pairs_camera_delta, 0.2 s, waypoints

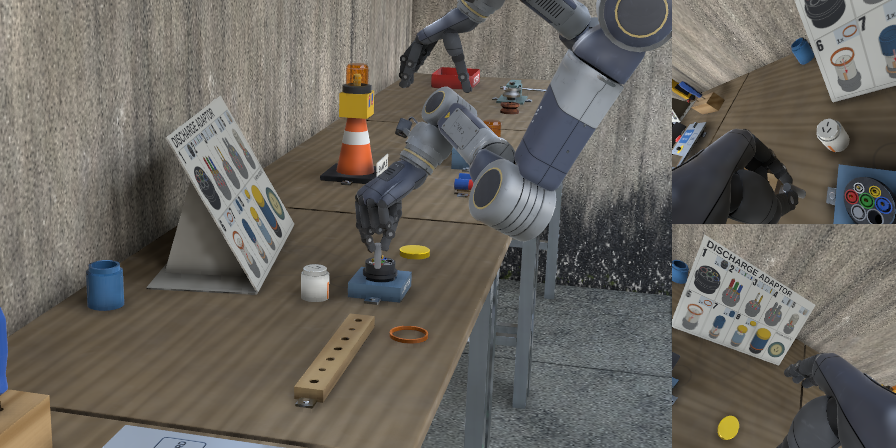R 177 -250 1991, -1 96 27, -90 -13 41, 96, tips 15 -12 123, 21 106 124, 4 106 125, -13 107 122, -28 104 102. L 68 31 1809, -2 96 27, 91 -10 41, 0, tips 15 -37 124, 16 -57 125, 7 -45 63, -10 -42 56, -22 -42 51. Base. Camera 1494, 1 -96 -27

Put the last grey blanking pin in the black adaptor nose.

R: position x=+0 y=+0 z=+0 | L: position x=+14 y=-13 z=+46 rotation rx=+0.4 ry=+0.0 rz=+0.1 thumb thumb_x=+1 thumb_y=-12 thumb_z=-4 index index_x=+2 index_y=+11 index_z=-4 middle middle_x=+0 middle_y=+0 middle_z=+0 ring ring_x=+0 ring_y=+0 ring_z=+0 little little_x=+1 little_y=+1 little_z=+0 | base forward=+0 left=+0 turn_left=+0.0
